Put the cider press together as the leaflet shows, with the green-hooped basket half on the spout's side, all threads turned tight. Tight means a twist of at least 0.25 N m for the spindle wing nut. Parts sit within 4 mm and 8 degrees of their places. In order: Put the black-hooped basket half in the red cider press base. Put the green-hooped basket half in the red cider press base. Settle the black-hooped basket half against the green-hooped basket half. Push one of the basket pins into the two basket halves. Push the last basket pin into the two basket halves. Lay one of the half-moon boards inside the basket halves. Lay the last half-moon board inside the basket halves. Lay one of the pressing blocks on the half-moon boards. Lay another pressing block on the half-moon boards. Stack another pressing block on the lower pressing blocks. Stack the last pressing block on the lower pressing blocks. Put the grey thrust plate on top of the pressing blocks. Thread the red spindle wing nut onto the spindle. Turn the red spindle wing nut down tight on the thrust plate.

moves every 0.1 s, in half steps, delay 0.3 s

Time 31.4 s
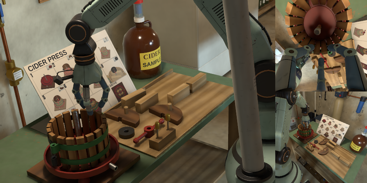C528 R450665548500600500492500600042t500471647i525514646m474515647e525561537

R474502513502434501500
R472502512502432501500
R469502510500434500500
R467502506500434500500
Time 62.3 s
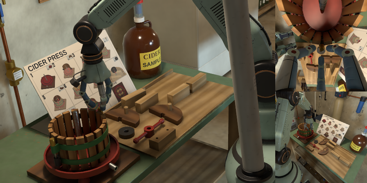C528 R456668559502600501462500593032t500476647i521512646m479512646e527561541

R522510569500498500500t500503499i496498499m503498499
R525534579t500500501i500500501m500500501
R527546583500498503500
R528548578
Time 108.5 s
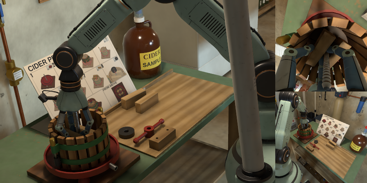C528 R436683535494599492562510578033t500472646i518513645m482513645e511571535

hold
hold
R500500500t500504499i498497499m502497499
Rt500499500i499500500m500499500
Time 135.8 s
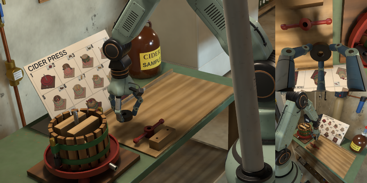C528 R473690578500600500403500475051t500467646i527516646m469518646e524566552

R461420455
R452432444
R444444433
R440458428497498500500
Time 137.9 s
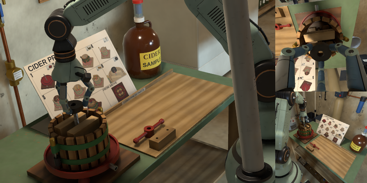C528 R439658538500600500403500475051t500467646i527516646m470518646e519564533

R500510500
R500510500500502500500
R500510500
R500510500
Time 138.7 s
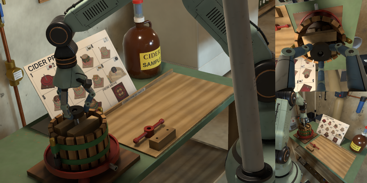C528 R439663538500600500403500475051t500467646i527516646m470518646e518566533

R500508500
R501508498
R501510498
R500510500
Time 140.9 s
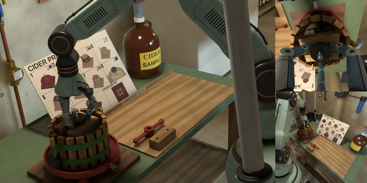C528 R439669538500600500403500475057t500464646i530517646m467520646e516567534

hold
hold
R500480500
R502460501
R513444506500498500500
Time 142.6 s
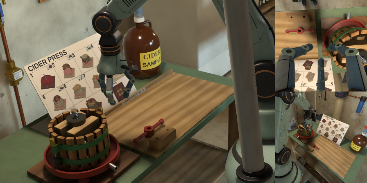C528 R471666559499600499405499468046t500467646i526515645m474515645e539554539

R550582533501498498500
R547580531501496498500
R541572529
R531554522
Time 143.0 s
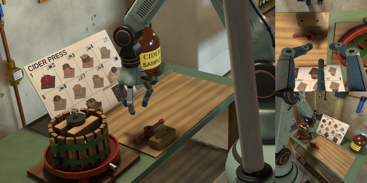C528 R484681568500600500406499465052t500466647i529516647m471517646e538555544

R520534514
R511518505
R504506501500498500500
hold
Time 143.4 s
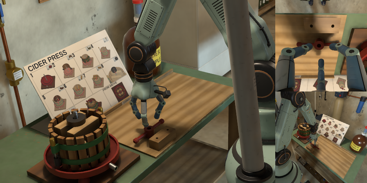C528 R493697574500600500407500464052t500466647i529516647m471517646e532560551

hold
R494512501
R492524501
R494532501500502500500
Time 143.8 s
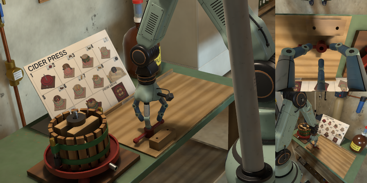C528 R494699574500600500407500463052t500466647i529516647m471517646e531561552

R500534500t500501500i499500500
R500530500t500506499i492496498m507496498
R500522500t500504500i497499500m503498500
R501512498t500508498i490495497m510494497
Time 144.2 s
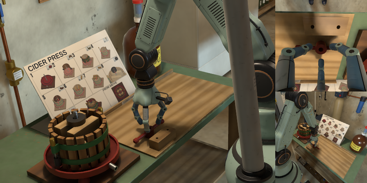C528 R493704575500600500407500464052t500466647i529516647m471517646e527565555

Rt500499501i501500501m499500501
R500500500t500499501i502501501m498501501
Rt500502501i499499501
Rt500505500i497498501m499501501
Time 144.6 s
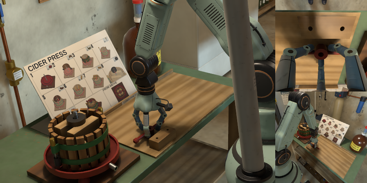C528 R493708575500600500407500464041t500471646i524514646m476514646e525567556

Rt500506500
Rt500505500i496498500
Rt500505500i495497500
Rt500500499i495497500
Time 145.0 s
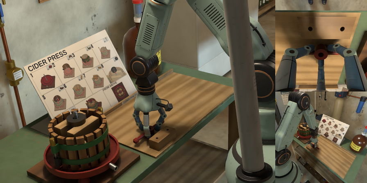C528 R493708575500600500407500464040t500473647i523513646m474515647e525567556

Rt500506497i493496497m507496497
Rt500516493i482489489m519489491
Rt500520491i478487486m524486488
Rm521487490
Rt500517492i481488488m521487490
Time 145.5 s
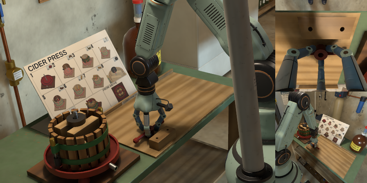C528 R493708574500600500407500464032t500477646i518511647m476514646e525567556

hold
hold
R500478500
R500454500
R501432498t500519491i480487487m522486488
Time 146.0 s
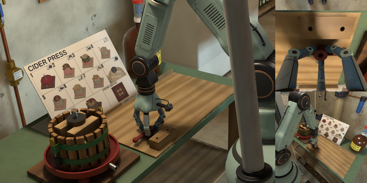C528 R493708575500600500407500464029t500479646i517510646m477514646e525567556

R498416499500498500500
R490404493500496500500t500521489i477486485m525484485
R480400486500494500500t500523488i475484483m527482483
R465404477500490500500t500524487i473484481m529481482
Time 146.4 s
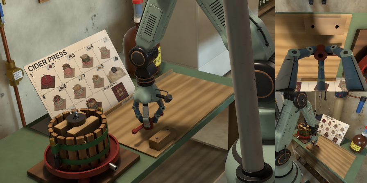C528 R493698574500600500407500464029t500479646i517510645m477514646e530562553

R452412468498488499500
R437426458498484499500
R426438452500480500500
R422450447500478500500
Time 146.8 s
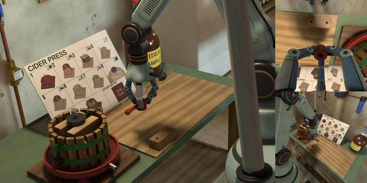C528 R487677571500600500409500458029t500479646i517509645m477513646e542554544

R417454444499476502500
R417458444497476500500
R417458444497476500500
R416460443499476502500
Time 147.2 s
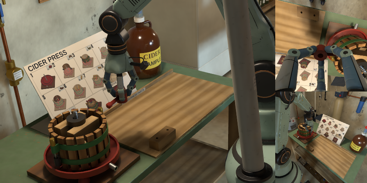C528 R470663559500600500418500443029t500479646i516510645m477513646e540553538

R416462443499478502500i474484482m528481482
R419472445500478500500
R425486450500478500500
R446504462499484502500
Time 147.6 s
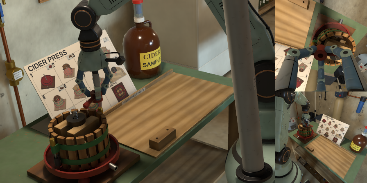C528 R451654546500600500429500430029t500479646i516510645m477513646e530558536

R472518480499492502500
R489514492
hold
hold
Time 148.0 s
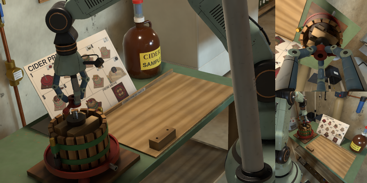C528 R440654538501600500437500422029t500479646i516510645m477513646e522562533

R502500501
Ri475483482
R503502500
R504506498502502501500
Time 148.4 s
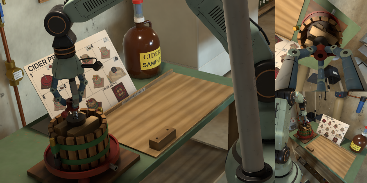C528 R439655538501600500438500422029t500479646i516510645m477513646e520564533

R504508498502504501500
R503510500
R502510501
R502510501
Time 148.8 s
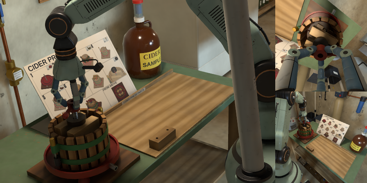C528 R440657538500600500437500423029t500479646i517509645m477513646e520563533

R500510500m528480481
R500498500
hold
hold
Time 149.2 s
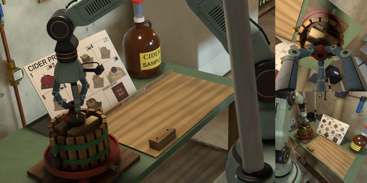C528 R440658538500600501436500423028t500479646i517509645m477513646e520564533

hold
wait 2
R500498500500516500500
R498500499497554500500
R498500499497586500500
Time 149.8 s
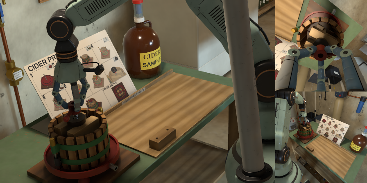C528 R440658538500600501436500423028t500479646i517509645m477513645e520564533

R498500499498598499500
R497500498500598500500
R498500499500600500500
R498500499497602500500
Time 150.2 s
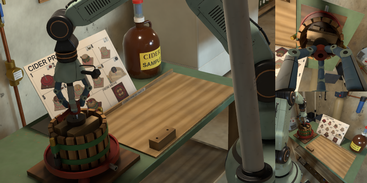C528 R439658537500600500409500459028t500479646i517509645m478513645e520564533

R497500500497602500500i475484483m527478481
R497500500499600502500
R497500500500600500500
R499500502498600499500
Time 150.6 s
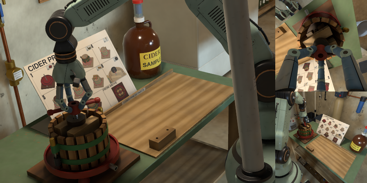C528 R439658537500600500405500532028t500479646i517509645m478513645e520564533

R499500502499600502500
R499500502499600502500
R499500502500598500500
R499498502500600500500
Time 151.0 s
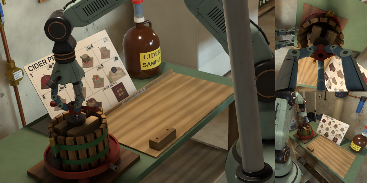C528 R438658538500600500445500583028t500479646i517509646m478513645e519565533

R502500501499600502500
R502500501499600502500
R502500501500600500500
R502500501500600500500
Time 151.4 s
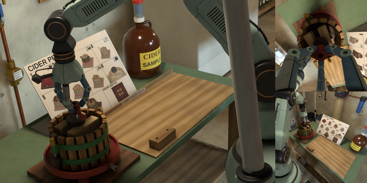C528 R438658538500600501516499599028t500479646i517509646m478513645e519565533

R502500501500598500500
R503500500500584500500
R501498498500548500500
hold
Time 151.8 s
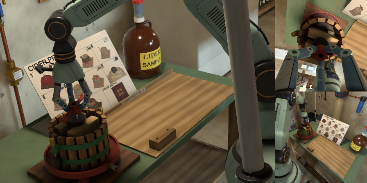C528 R438659539500600501579499561028t500479646i517509646m478513645e519565533

Ri475485483m526478481
hold
R498500499t500515493i484491491m517486490
Rt500503499i497498499m503497499
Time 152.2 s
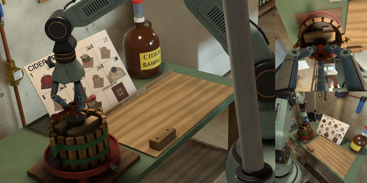C528 R439659539500600501597499526029t500479646i517509646m478513645e519565533

Rt500498500i502500500m499501500
Rt500496500i503501500m497502500
Rt500492500i509505500m493503500
Rt500487500i513508500m489505500
Rt500491501i511507501m492504501
Ri505504500m498501500
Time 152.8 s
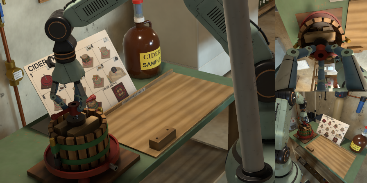C528 R438659539500600501596500526037t500474646i521511646m474515646e519565533

Ri501501500m502499500
Rm503499500
hold
hold
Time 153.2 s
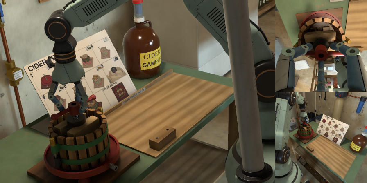C528 R438659539500600501596500526056t500465647i531517647m468519646e519565533

R501480498
R502464497t500506499i496498500m503498500
R506468487500498500500
R511482478500494500500t500505500i496498500m503498500
R514492470498492499500t500504500i496498500m503498500
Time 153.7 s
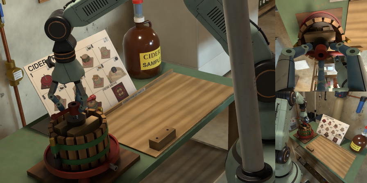C528 R438657539500600501596500526054t500465647i530517646m470518646e519564533

R515498469498494499500t500504500i496498500m503498500
R513500468500494500500t500505500i496498500m503498500
R516500467500492500500t500504500i496498500m503498500
R515500469497492500500t500504500i496498500m503498500
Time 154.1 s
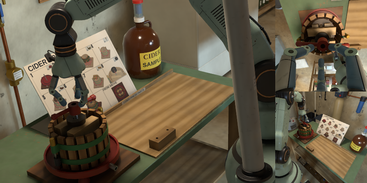C528 R440652535500600501595500530044t500471646i526515646m473516646e522562532

R514504470497494500500t500504500i496498500m503498500
R509514477500496500500t500504500i496498500m499500500
R506526485t500504500i496498500
R502530494500498500500t500504500i496497500
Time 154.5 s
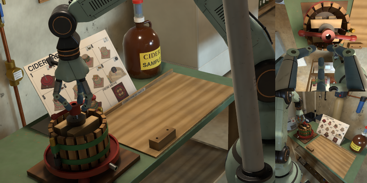C528 R444652527500600500593500535034t500477646i521512646m477513646e525560529

R502528501t500504500i496497500
R500518503t500504500i496497500
Rt500504500i496498500
Rt500504500i496498500m499501500
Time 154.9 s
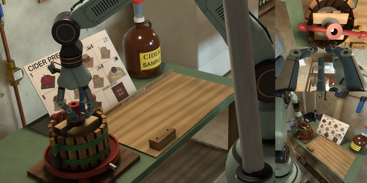C528 R445658524500600500593500537028t500482646i517510647m476514646e524560529

Rt500504500i496498500
Rt500504500i496497500
R489500495500498500500t500502499i497498498m503498499
R466504489500494500500t500509495i488493492m514492495
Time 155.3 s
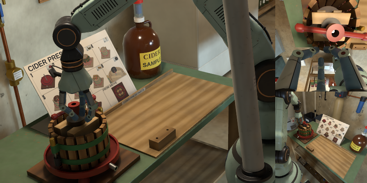C528 R445659524500600500593500537022t500486646i513508647m476514646e524561529

R443506494500488500500t500501500i498499500m503498500
R421506511500484500500m502499501
R420502537500482500500m499501503
R435502564499480502500
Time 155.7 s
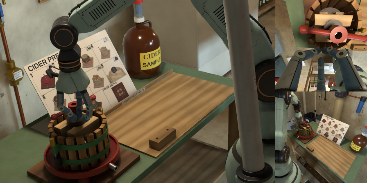C528 R442659523500600500592500539013t500491645i508504645m478512645e521562528

R457504585499480502500i503499501m503498500
R488504597502480501500m504497500
R520502593502480501500m504497500
R552500579500482500500m504499500
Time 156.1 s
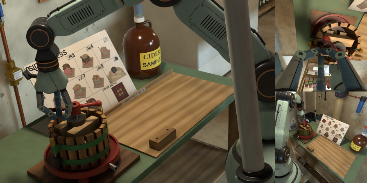C528 R426660530500600500586500551010t500490646i506505646m481511647e509573530

R577500557500480500500m503502501
R594502530502480501500m504503501
R596500497502480501500
R585500462500480500500m504498500
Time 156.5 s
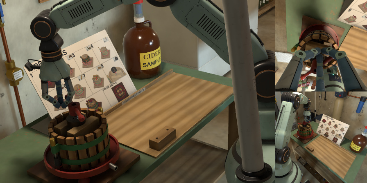C528 R429660549501600500578500563006t500490646i508505646m486502645e511572538

R569502436500480500500t500508496i490494494m508496495
R545500416501482498500t500514492i482490488m515491489
R514500407500482497500t500499501i501501501m499500501
R478502406498480499500
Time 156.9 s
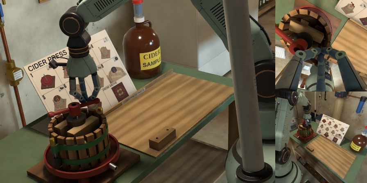C528 R448661549499600500567501574004t500491646i508505646m491505646e526561537

R449504420498480499500
R426502442498480499500
R414502473500480500500
R407502503499482502500
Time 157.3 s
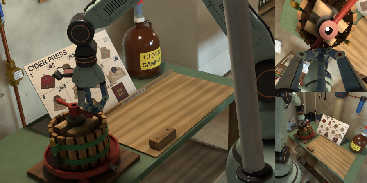C528 R452661531500600500556500583001t500492646i507505646m492504646e529558531

R412504534499482502500i502498500
R430504564499480502500
R455502584499480502500i502499500
R486502596502482501500i503499501
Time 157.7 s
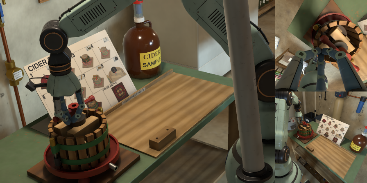C528 R432661524500600500541500591003t500491647i507505647m491504646e511570528

R517502593502482501500i502500500
R550502582502480501500i501501501m501503501
R572500561502480501500i499501500m501503501
R588500531500480500500i499501500
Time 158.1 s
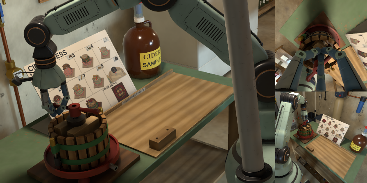C528 R424661540500600500530500596003t500490647i508504646m491502646e507575534

R593500500500480500500
R588500466500482500500m499501500
R570500439501482498500
R546502418501480498500m499499500
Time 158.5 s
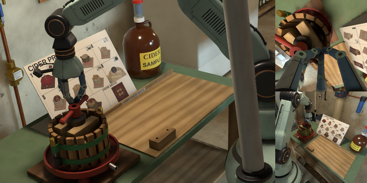C528 R438662553500600500515500599003t500490647i509505647m493505647e518567539

R516502408498480499500
R483502407498482499500
R453502420500482497500
R427502441500480500500t500498501
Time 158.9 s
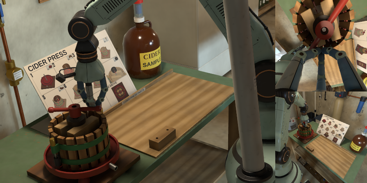C528 R454662541500600500500500600003t500492646i508505647m492505647e529558534

R411504466500480500500t500499500
R407504500498480499500i502498501
R412502531497480500500
R427502561499480502500i502500501
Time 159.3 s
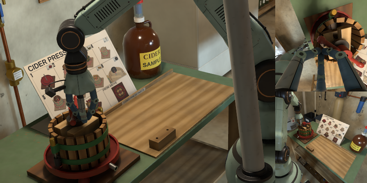C528 R445662524500600501486499599003t500491647i507506646m491505647e522562529

R452502581500482503500
R482502595500482503500
R513502595500480503500t500501500m501503500
R545502586502480501500m500502500
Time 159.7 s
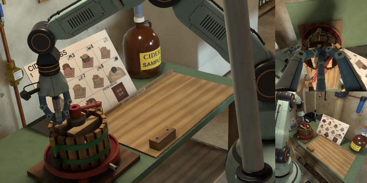C528 R427662529501600500471501596003t500490647i508504647m492504647e509573530

R570500560500480500500
R589500534500480500500
R592500502500482500500
R588502469501482498500t500499500
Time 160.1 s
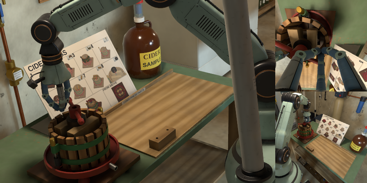C528 R429663549500600500458500591003t500490647i509505647m493504646e510573537

R570500442501480498500
R549500420501480498500
R519502408500480500500
R487502408498482499500t500498501
